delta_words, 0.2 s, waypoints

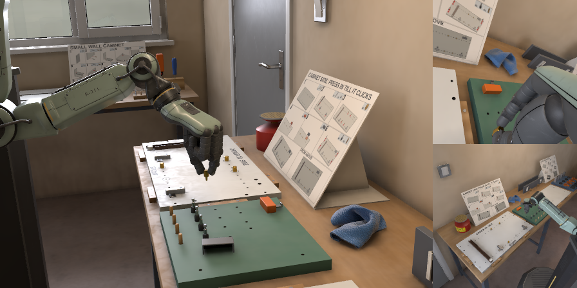R -37 367 1053, 6 100 -4, 88 -7 -48, 0, tips 19 42 148, 22 67 150, 8 54 76, -14 51 68. Base. Camera 457, -1 28 96, 100 4 0

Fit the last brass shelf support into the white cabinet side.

R left 19 down 1 away 42 cw 1t502509497i501491497m500499501r500499501
